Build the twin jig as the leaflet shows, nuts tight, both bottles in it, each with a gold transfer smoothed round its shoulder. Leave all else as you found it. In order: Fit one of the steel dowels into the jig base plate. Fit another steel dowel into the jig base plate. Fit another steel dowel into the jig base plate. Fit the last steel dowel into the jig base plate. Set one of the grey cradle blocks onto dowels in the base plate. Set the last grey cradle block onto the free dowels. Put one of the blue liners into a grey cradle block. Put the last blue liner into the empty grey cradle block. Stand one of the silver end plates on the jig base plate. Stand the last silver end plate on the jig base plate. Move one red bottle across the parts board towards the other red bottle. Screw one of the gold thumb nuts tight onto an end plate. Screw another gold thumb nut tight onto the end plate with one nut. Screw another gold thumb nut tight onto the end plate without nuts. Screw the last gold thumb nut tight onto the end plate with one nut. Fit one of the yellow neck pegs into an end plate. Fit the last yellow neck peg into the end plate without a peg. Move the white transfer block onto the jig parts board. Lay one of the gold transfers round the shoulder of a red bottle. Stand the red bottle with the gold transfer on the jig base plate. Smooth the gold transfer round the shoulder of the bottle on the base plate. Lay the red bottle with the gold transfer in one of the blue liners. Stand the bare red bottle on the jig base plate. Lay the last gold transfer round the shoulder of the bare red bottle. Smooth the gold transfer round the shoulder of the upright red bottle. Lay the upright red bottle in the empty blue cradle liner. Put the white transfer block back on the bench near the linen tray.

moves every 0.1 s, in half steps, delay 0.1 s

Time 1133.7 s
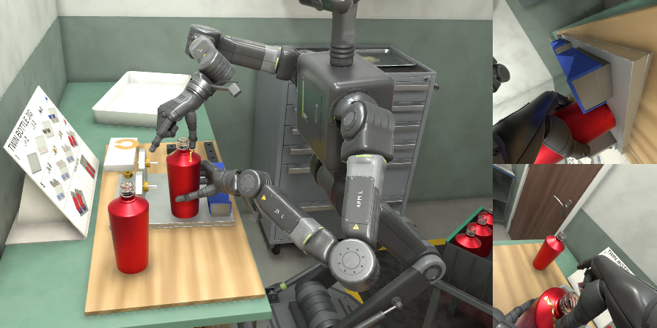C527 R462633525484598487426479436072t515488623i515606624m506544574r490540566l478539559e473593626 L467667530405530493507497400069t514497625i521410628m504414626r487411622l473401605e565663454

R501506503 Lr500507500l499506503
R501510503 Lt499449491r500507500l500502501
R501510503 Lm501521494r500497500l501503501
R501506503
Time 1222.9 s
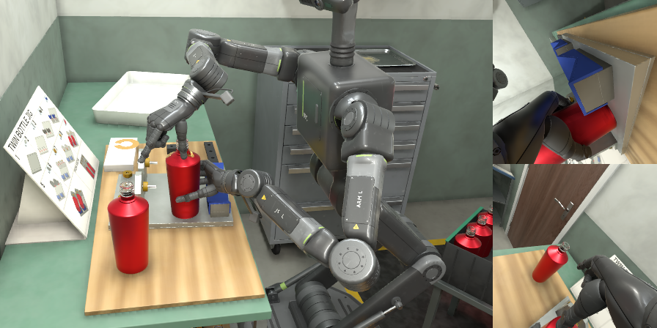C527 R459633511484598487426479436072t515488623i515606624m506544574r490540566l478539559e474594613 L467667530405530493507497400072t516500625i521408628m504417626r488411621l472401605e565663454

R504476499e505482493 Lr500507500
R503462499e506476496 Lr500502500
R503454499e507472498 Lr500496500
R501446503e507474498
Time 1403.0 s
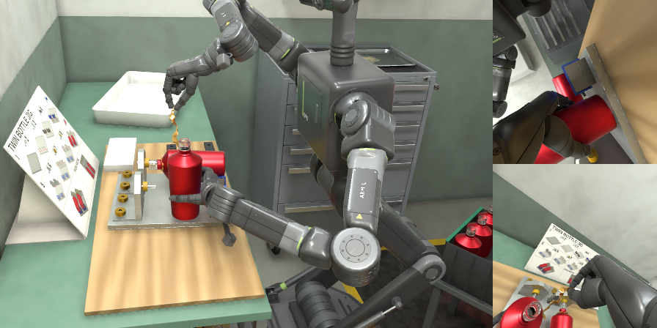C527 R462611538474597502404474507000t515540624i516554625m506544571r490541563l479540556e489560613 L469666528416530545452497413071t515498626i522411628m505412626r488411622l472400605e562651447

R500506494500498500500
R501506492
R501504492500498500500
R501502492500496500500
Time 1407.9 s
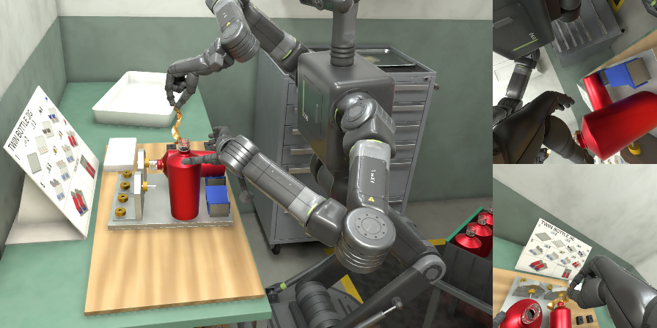C527 R463609538475596507406474523000t515540624i516554625m506544571r490541563l479540556e491559608 L481637529422538550445496416096t515512623i521395624m504394626r488393622l472396602e560634439

L534484542490508486500
L525488549493498489500
L510494555496488494500
L497498556498480499500e457490512
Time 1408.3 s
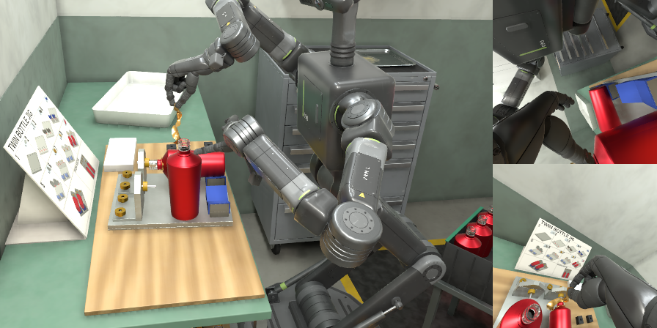C527 R463609538475597507406474523000t515540624i516554625m506544571r490541563l479540556e491559608 L488635538427548549442497418096t515512623i521395624m504394626r488393622l472396602e552633441

L487498559500476500500
L485498558502474501500
L476498553502472501500
L468498546500470500500
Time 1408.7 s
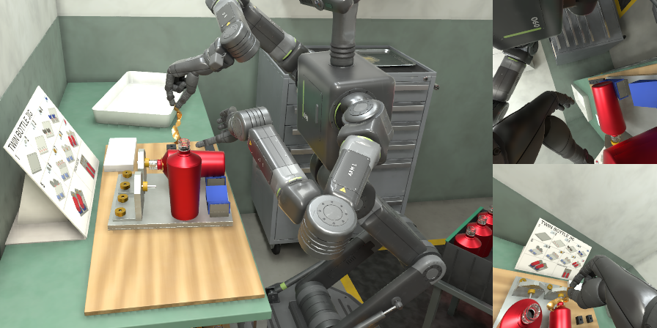C527 R463609538475597507406474523000t515540624i516554625m506544571r490541563l479540556e491559608 L484635549420548535458496409096t515512623i521395624m504393626r488393622l472396602e540633446

L462498539500468500500
L459498536500468500500
L461498532501470498500
L466498528501474498500
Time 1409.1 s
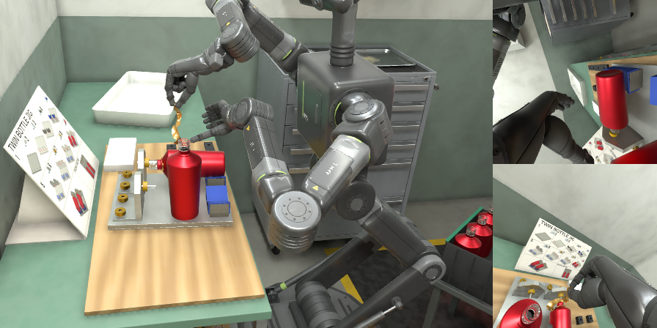C527 R463609538475597507406474523000t515540624i516554625m506544571r490541563l479540556e491559608 L476635556414548517479497402096t515512623i521395624m504393626r488393622l472396602e526638458

L477498523500480500500
L484498515499486502500
L493498508500492500500
L499498504
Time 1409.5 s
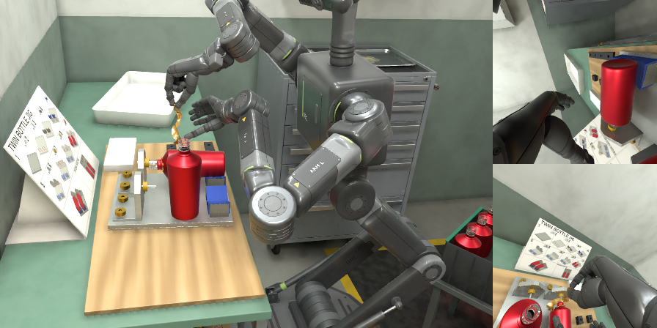C527 R463609538475597507406474523000t515540624i516554625m506544571r490541563l479540556e491559607 L470635560413549505492497400096t515512623i521395624m504393626r488393622l472396602e520640464

hold
hold
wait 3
L501500503
hold
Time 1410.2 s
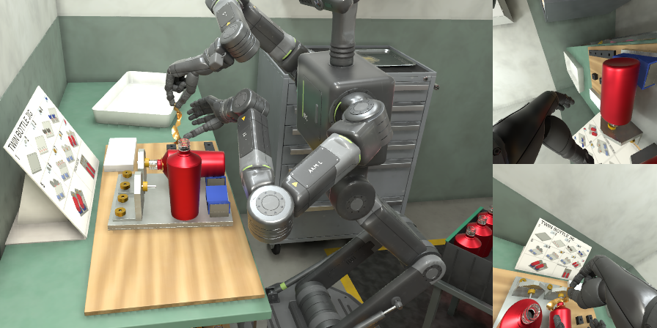C527 R463609538475597507406474523000t515540624i516554625m506544571r490541563l479540556e491559608 L470635560413549505493497400096t515512623i521395624m504393626r488393622l472396602e520640465

L502500501
hold
hold
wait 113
R506500500
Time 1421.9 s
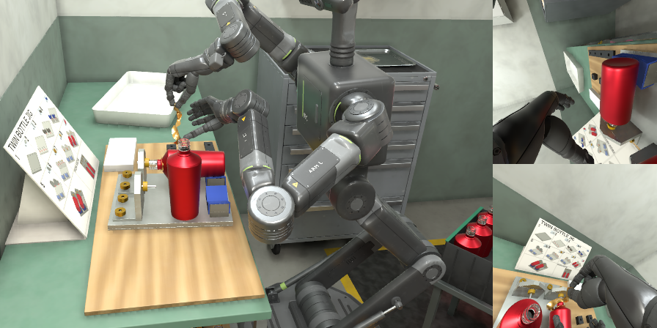C527 R463609538475597507406474523000t515540624i516554625m506544571r490541563l479540556e491559608 L470636560413549505493497400096t515512623i521395624m504393626r488393622l472396602e520640464

R511502498
R516502497
R515502499
R513500498e509492493
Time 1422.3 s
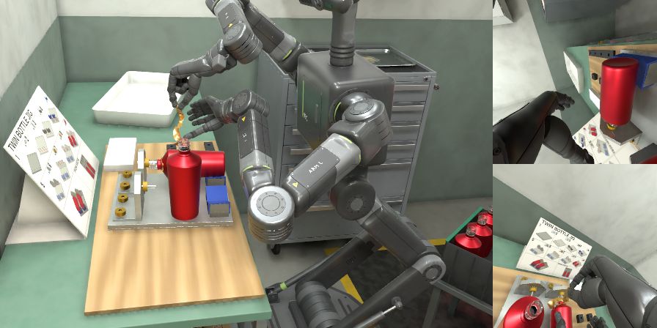C527 R465610538475597507406474523000t515540624i516554625m506544571r490541563l479540556e492559606 L470636560413549505493497400096t515512623i521395624m504393626r488393622l472396602e520640464

R514500497e513486492
R514502497
R511504498
R508506496
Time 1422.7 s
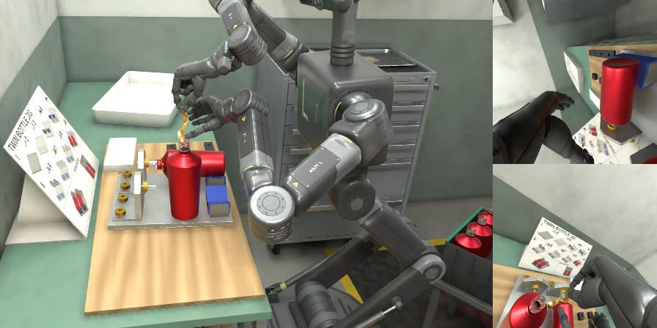C527 R468611536475596507406474523000t515540624i516554625m506544571r490541563l479540556e494557605 L470636560413549505493497400096t515512623i521395624m504393626r488393622l472396602e521640464

R501508496e490514492
R497508497e489516494
R495506496e493512495
R492504497e493512495
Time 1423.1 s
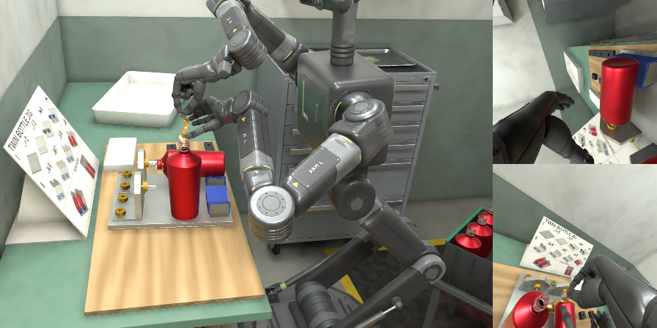C527 R467613535475597507406474523000t515540624i516554625m506544571r490541563l479540556e492560603 L470636560413549505493497400096t515512623i521395624m504393626r488393622l472396602e520640464

R490502498e488516498
R490500498e485518499
R490500498e486518497
R490502498
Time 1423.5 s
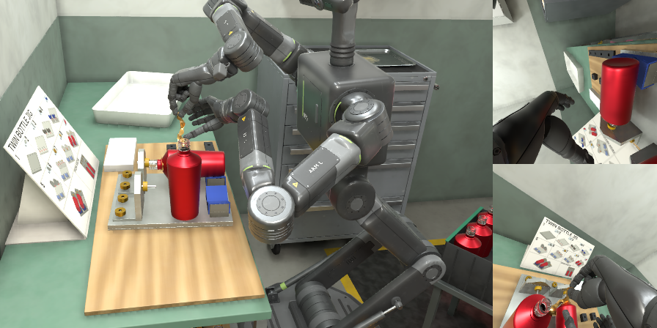C527 R465614534475597507406474523000t515540624i516554625m506544571r490541563l479540556e490563603 L470636560413549505493497400096t515512623i521395624m504393626r488393622l472396602e521640464

R490502498
R490500498
R489500500
R489502500
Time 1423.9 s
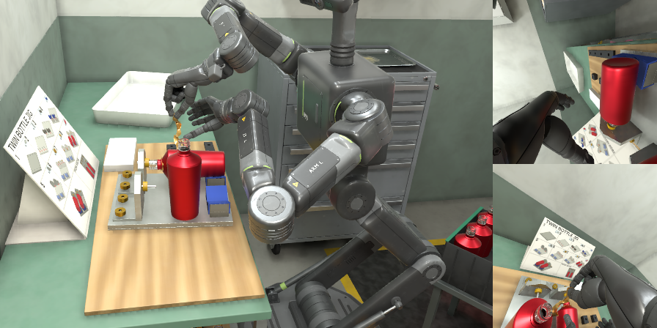C527 R462614533475597507406474523000t515540624i516554625m506544571r490541563l479540556e489564602 L470636560413549505493497400096t515512623i521395624m504393626r488393622l472396602e521640464

R490502498
R490504498
R490504498
R490504498
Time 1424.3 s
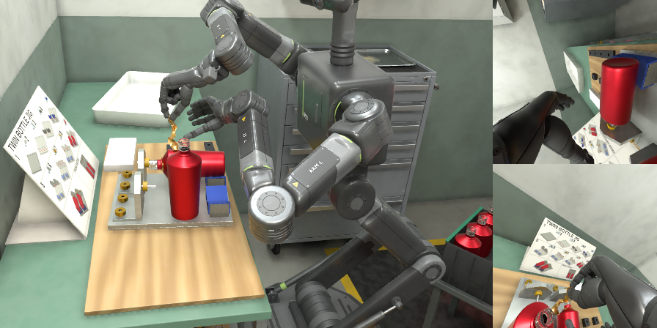C527 R460616533475597507406474523000t515540624i516554625m506544571r490541563l479540556e488566602 L470636560413549505493497400096t515512623i521395624m504393626r488393622l472396602e521640464

R492504499e492514497
R492504499e488522498
R492506499e486524497
R492506499
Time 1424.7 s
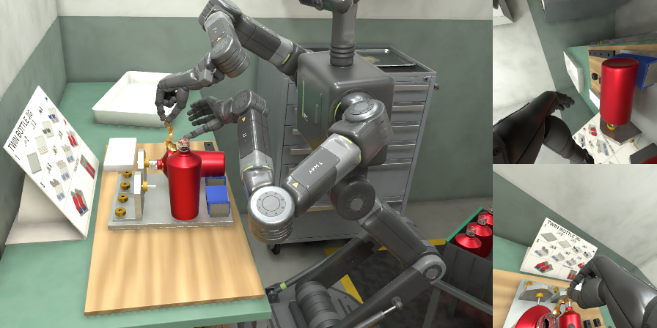C527 R457617532475597507406474523000t515540624i516554625m506544571r490541563l479540556e486569601 L470636560413549505493497400096t515512623i521395624m504393626r488393622l472396602e520640464

R492504499
R492506499
R492506499
R490506498
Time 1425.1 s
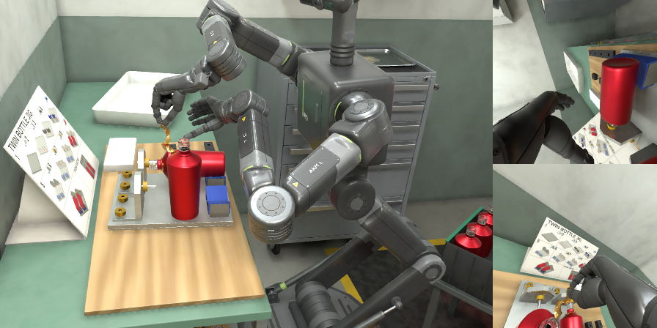C527 R455619531475597507406474523000t515540624i516554625m506544571r490541563l479540556e485571601 L470636560413549505493497400096t515512623i521395624m504393626r488393622l472396602e521640464

R492504499
R496502501
hold
hold
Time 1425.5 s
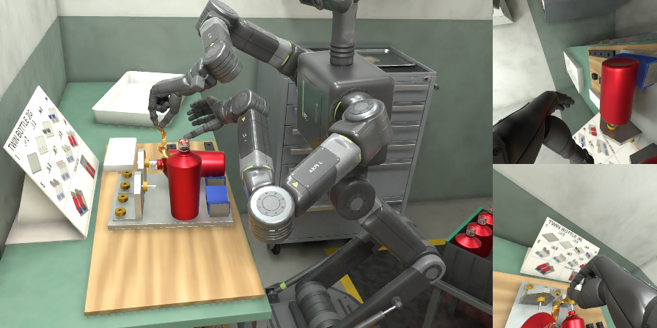C527 R454620530475597507406474523000t515540624i516554625m506544571r490541563l479540556e485572600 L470636560413549505493497400096t515512623i521395624m504393626r488393622l472396602e521640464

hold
hold
hold
hold
hold
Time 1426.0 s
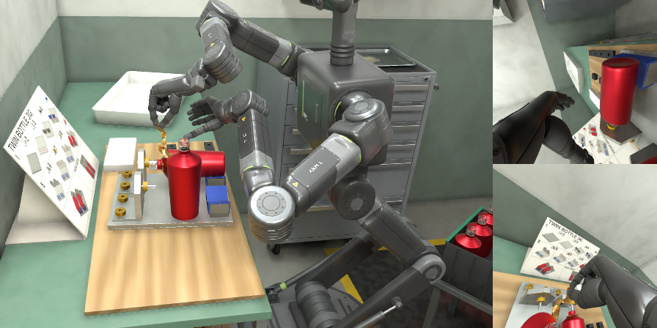C527 R454620530475597507406474523000t515540624i516554625m506544571r490541563l479540556e485572600 L470636560413549505493497400096t515512623i521395624m504393626r488393622l472396602e521640464

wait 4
R504494506
R505488508
R505486508
R505486508
R505488508
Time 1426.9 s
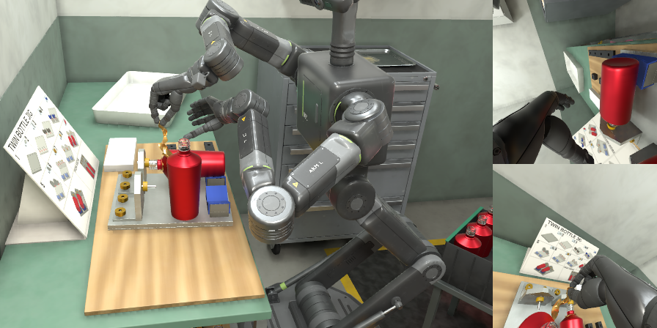C527 R455618531475597507406474523000t515540624i516554625m506544571r490541563l479540556e485571601 L470636560413549505493497400096t515512623i521395624m504393626r488393622l472396602e521640464

R507486509
R507486509e506486506
R505486508e511480506
R505486508e511480504
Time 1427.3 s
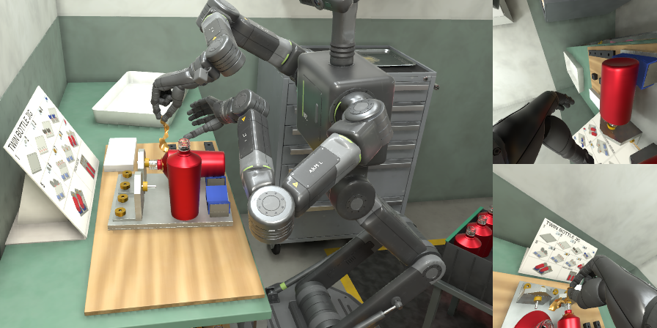C527 R455615533475596507406474523000t515540624i516554625m506544571r490541563l479540556e486568603 L470636560413549505493497400096t515512623i521395624m504393626r488393622l472396602e521640464

R507488509e512480502
R508488507
R508488507
R510488508
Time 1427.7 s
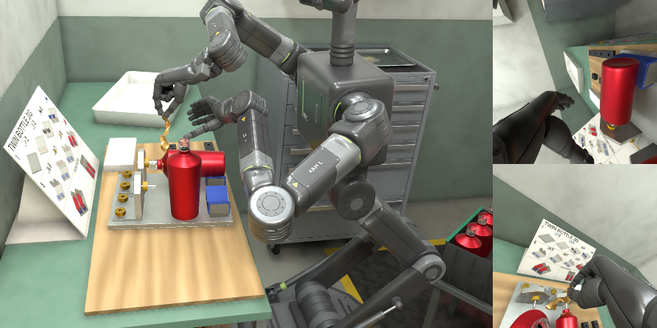C527 R457613534475596507406474523000t515540624i516554625m506544571r490541563l479540556e488565604 L470636560413549505493497400096t515512623i521395624m504393626r488393622l472396602e520640464

R510490508
R512490509
R512490509
R512490507e508488503
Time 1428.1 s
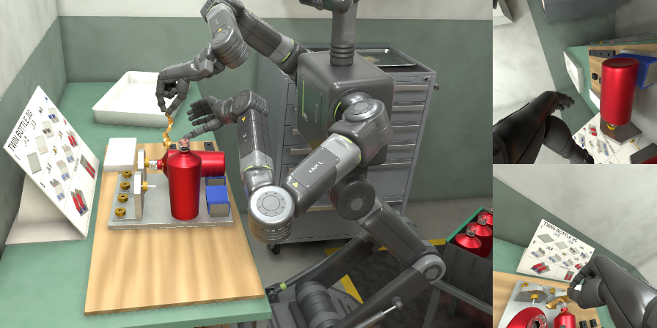C527 R459612535475597507406474523000t515540624i516554625m506544571r490541563l479540556e489564605 L470636560413549505493497400096t515512623i521395624m504393626r488393622l472396602e520640464

R512490507e512482502
R512492507e514480503
R512492507e514482503
R512494507
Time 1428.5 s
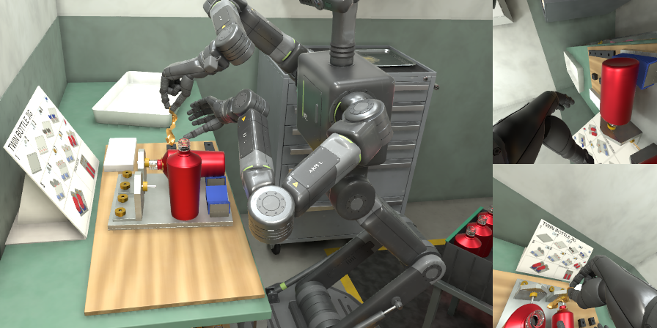C527 R461610536475596507406474523000t515540624i516554625m506544571r490541563l479540556e491560606 L470636560413549505493497400096t515512623i521395624m504393626r488393622l472396602e520640464

R513494505
R513496505
R515498505
R516500504
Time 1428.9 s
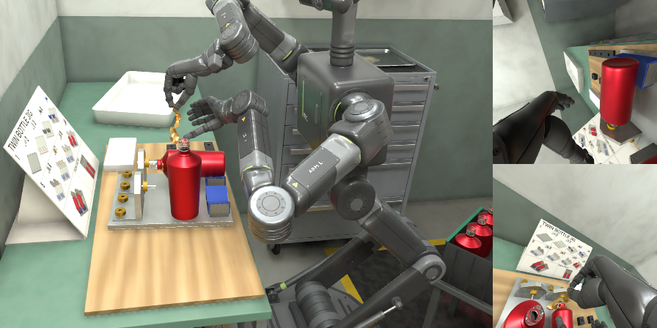C527 R463610537475596507406474523000t515540624i516554625m506544571r490541563l479540556e492559606 L470636560413549505493497400096t515512623i521395624m504393626r488393622l472396602e520640464

R514500503
R510500502
hold
hold
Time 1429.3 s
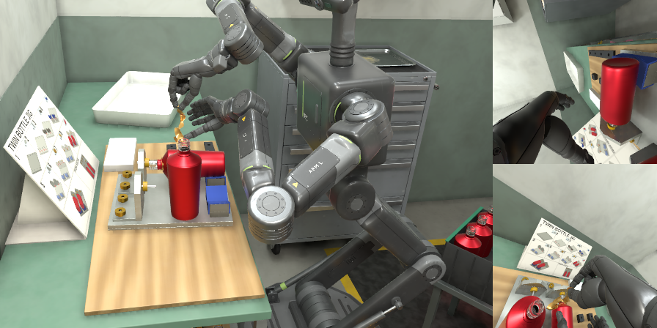C527 R465610537475596507406474523000t515540624i516554625m506544571r490541563l479540556e492559606 L470636560413549505493497400096t515512623i521395624m504393626r488393622l472396602e520640464

hold
hold
hold
hold
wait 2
